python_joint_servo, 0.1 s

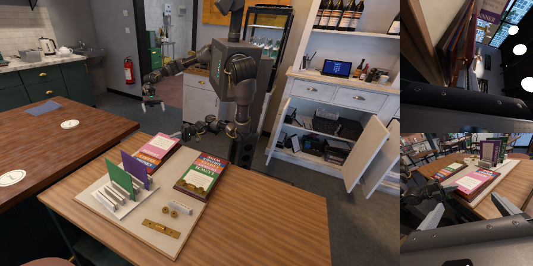R joints 59 35 -78 84 -44 36 -148, 506 -52 1004, -23 91 -35, 96 26 4, 110. L joints -15 -7 -52 93 74 12 -91, 401 126 910, 91 40 -7, 5 6 100, 2. Torso joints 860. Base. Camera 406 1101 1546, -15 -84 -52, -99 14 6
right.servo_j([1.036, 0.603, -1.363, 1.468, -0.769, 0.633, -2.581])
right.gripper.move(0.110)
left.servo_j([-0.263, -0.117, -0.900, 1.626, 1.286, 0.215, -1.589])
left.gripper.move(0.002)
torso.move(0.860)
base.move(0.000, 0.000, 0.000)

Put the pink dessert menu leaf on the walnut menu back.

left.servo_j([-0.263, -0.118, -0.894, 1.606, 1.284, 0.222, -1.572])
left.gripper.move(0.000)
